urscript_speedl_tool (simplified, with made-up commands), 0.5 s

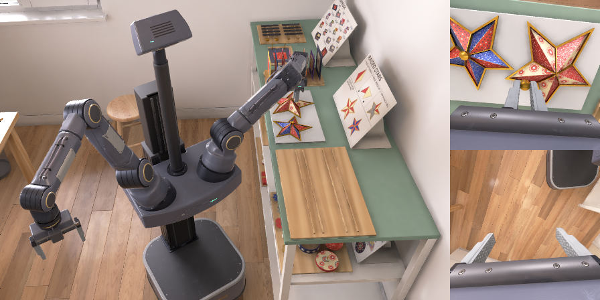R -527 1063 725, 0 100 0, 86 0 52, 110. L 318 1255 1709, 0 100 0, -4 0 100, 17. Base. Camera 1355, -2 68 73, 100 3 0

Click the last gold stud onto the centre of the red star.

right: speedl(in_tool([0.001, 0.000, -0.001, 0.00, 0.00, 0.00]), a=5)
right: rq_move(0)
left: speedl(in_tool([0.025, 0.121, 0.027, 0.00, 0.00, 0.00]), a=5)
left: rq_move(234)
set_base([0.000, 0.000, 0.000])
